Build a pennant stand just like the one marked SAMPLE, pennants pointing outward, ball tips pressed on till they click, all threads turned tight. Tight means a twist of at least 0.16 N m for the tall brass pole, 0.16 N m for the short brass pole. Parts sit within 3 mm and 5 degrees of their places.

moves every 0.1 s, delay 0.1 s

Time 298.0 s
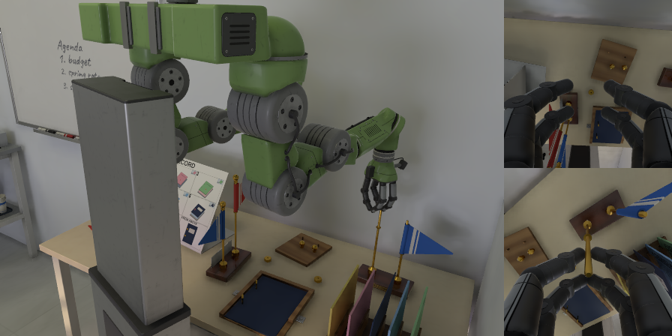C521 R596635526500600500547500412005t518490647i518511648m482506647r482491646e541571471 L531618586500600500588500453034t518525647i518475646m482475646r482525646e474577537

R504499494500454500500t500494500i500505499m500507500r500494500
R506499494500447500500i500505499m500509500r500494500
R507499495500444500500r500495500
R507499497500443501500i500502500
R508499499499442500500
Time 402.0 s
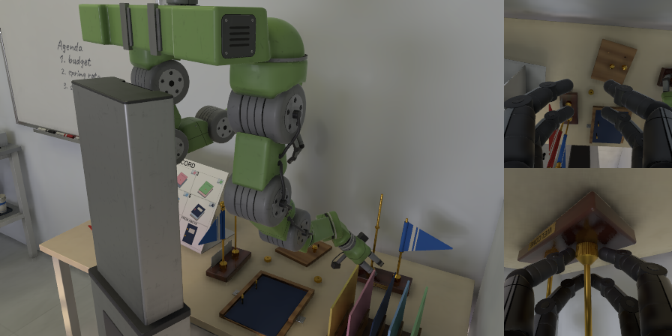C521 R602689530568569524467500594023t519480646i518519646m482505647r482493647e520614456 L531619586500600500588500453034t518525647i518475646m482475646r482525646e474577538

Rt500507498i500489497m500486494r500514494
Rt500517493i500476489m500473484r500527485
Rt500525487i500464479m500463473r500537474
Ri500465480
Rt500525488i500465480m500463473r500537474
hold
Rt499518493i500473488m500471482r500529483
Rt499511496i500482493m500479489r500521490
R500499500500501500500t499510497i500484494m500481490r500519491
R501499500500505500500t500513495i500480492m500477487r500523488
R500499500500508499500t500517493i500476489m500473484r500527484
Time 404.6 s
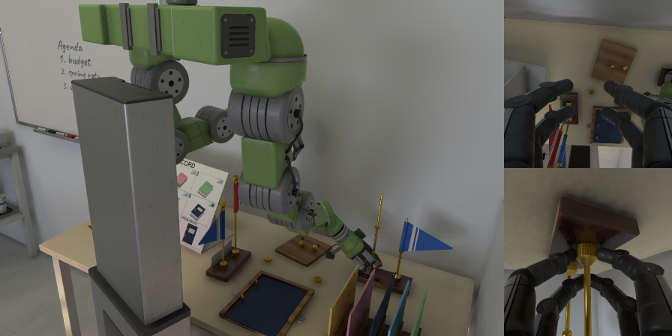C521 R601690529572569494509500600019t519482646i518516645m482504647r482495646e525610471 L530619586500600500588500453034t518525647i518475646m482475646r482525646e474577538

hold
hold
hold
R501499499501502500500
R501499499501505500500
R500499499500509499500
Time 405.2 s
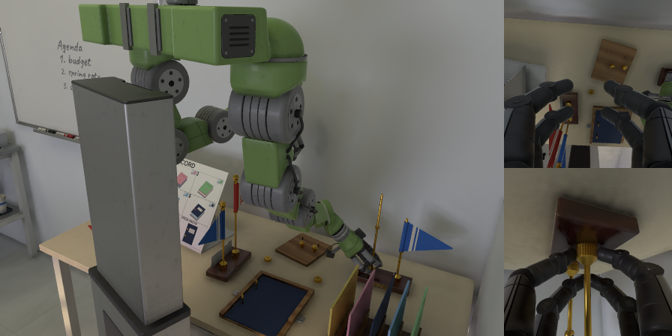C521 R602690529571569491512500599019t519482646i518516645m482504647r482495646e526609474 L530619586500600500588500453034t518525647i518475646m482475646r482525646e474577537

R500499499500512499500
R501499499500513500500
R501499499500513500500
R500498499500511500500
R500498499500508500500
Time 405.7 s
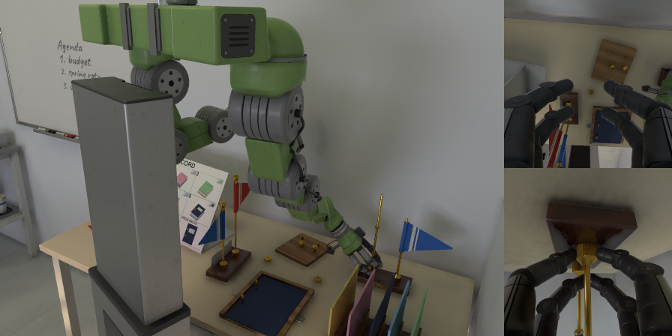C521 R601690528569569478531500595019t518482646i518516645m482504647r482495646e530603485 L530619586500600500588500453034t518525647i518475646m482475646r482525646e474577537

hold
hold
hold
R499499498
hold
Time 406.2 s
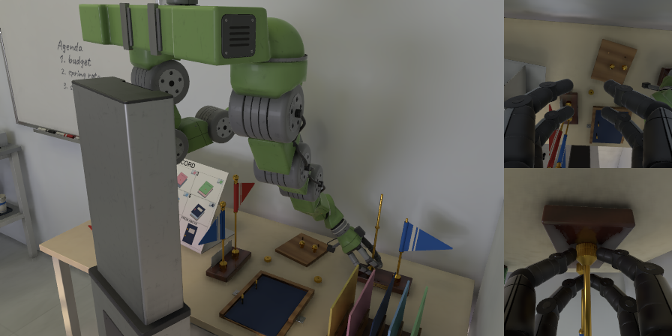C521 R601690528567569473538500593019t518482646i518516645m482504647r482495646e532600490 L530619586500600500588500453034t518525647i518475646m482475646r482525646e474577537

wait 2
Rt500516494i500478491m500475486r500524487
Rt500503499i500496499m500495498r500505498
Rt500499500i500501500m500501500r500499500
Rt500499500i500501500m500502500r500498500
Rt500499499i500501499m500503499r500497499
Rt500498499i500502499m500503499r500497499
Rt500492500i500508500m500510500r500490500
Rt500491501i500510501m500515500r500484500
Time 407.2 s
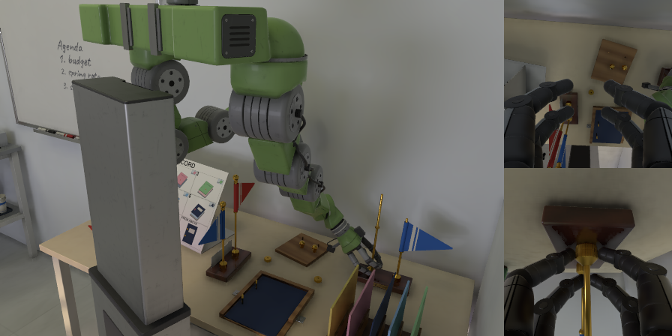C521 R601690528567569473538500593025t518478646i518519645m482508647r482491646e532600490 L531619586500600500588500453034t518525647i518475646m482475646r482525646e474577537

Rt500495501i500506501m500515500
Rt500500501i500501501
Rt500503500i500498500
Rt500504500
hold
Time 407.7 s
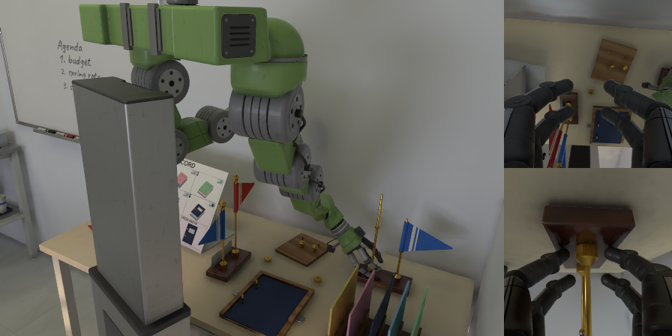C521 R601690528567569473538500593038t518472647i518526647m482524647r482476646e532600490 L530619586500600500588500453034t518525647i518475646m482475646r482525646e474577537

Rt500504499i500495499m500494499r500506499
Rt500501500i500499500m500499500r500500501
Rr500499500
Rm500503500
R499498497m500502500
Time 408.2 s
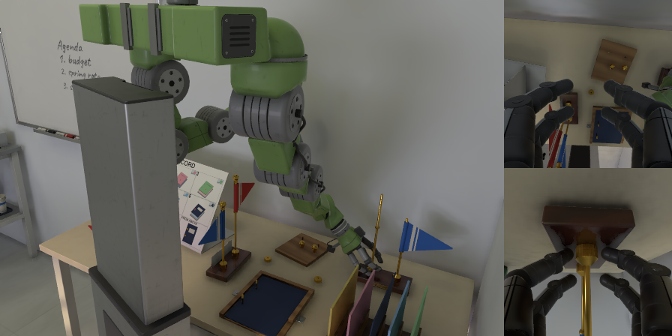C521 R601690528567569473538500593032t518476646i518523646m482523647r482477647e532600490 L531619586500600500588500453034t518525647i518475646m482475646r482525646e474577537

hold
hold
hold
hold
R500498499500497500500
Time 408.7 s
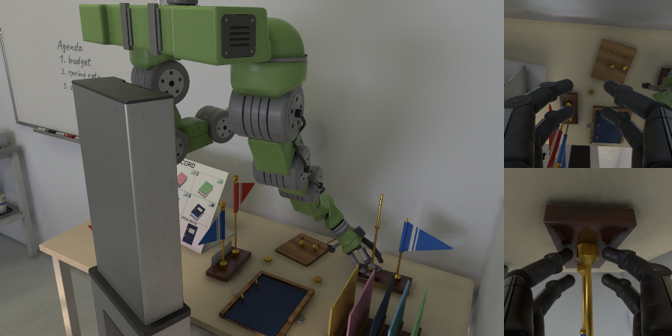C521 R601690528567569473538500593032t518476647i518524646m482524647r482475646e532600489 L530619586500600500588500453034t518525647i518475646m482475646r482525646e474577537

R501498499500494500500
R500499498500489500500
R500499498501486500500
R499499497500483500500
R500499498500482500500
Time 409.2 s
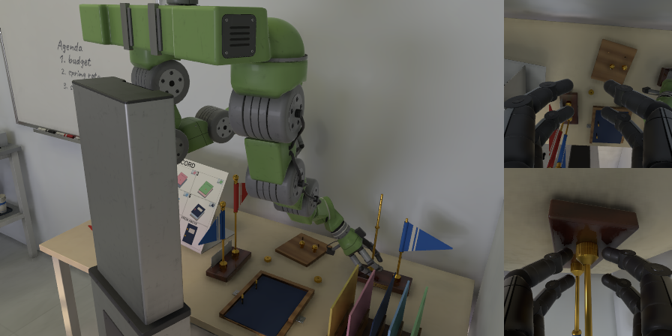C521 R602689528570569484522500598032t518476647i518524646m482525647r482475646e529605480 L530619586500600500588500453034t518525647i518475646m482475646r482525646e474577537

R499500499500482500500
R500499499500482499500
R500499499500482499500
R500500499500482500500
R500500499501483500500
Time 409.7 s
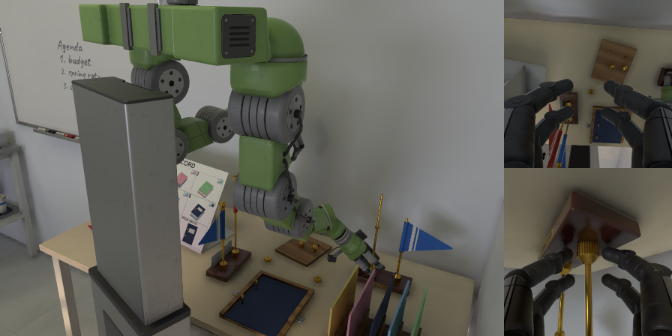C521 R602689529572569507490500599032t518476647i518524646m482525647r482475646e523611465 L531619586500600500588500453034t518525647i518475646m482475646r482525646e474577538

R499500499501484500500
R499499499500487499500
R499499499500491499500
R500499499500495500500
hold
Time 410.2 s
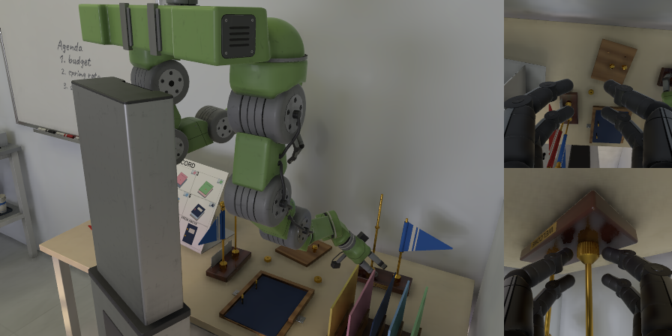C521 R602689529568569523468500595032t518476647i518524646m482525647r482475646e520613457 L531618586500600500588500453034t518525647i518475646m482475646r482525646e474577538

hold
hold
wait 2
R499500499
R499500500
hold
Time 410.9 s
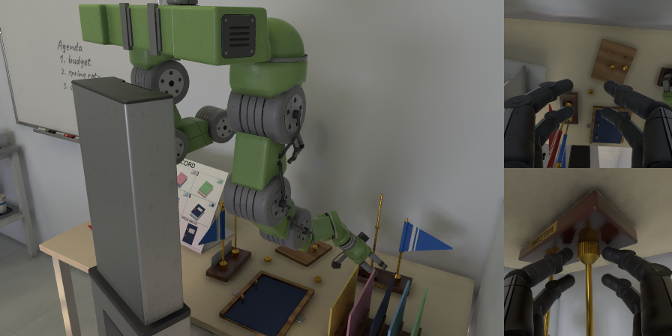C521 R602689529568569524467500594032t518476647i518524646m482525647r482475646e520613456 L531619586500600500588500453034t518525647i518475646m482475646r482525646e474577538

hold
hold
Rt500505500i500496500m500495500r500505500
hold
Rt500505500i500496500m500495500
Rt500505500i500496500m500495500r500505500
